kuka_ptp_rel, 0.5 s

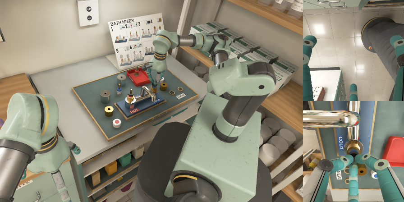R joints 116 79 -112 120 -120 112 -119, 365 -417 141, 0 -1 -100, 54 -84 0, 7, tips 0 -9 147, 10 6 147, -12 7 147. L joints 116 53 -88 121 -110 126 -64, 379 247 271, 0 0 -100, 0 -100 0, 142, tips 0 82 147, 71 -41 147, -71 -41 147. Torso joints 373. Base. Camera 115 401 818, 21 -69 -69, -90 -42 14

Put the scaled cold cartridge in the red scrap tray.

R: GRIP(0.0)
R: SET_thumb({thumb_x 0.0, thumb_y 15.3, thumb_z -8.6})
R: SET_index({index_x -19.8, index_y -11.5, index_z -13.4})
R: SET_middle({middle_x 17.7, middle_y -10.3, middle_z -12.3})
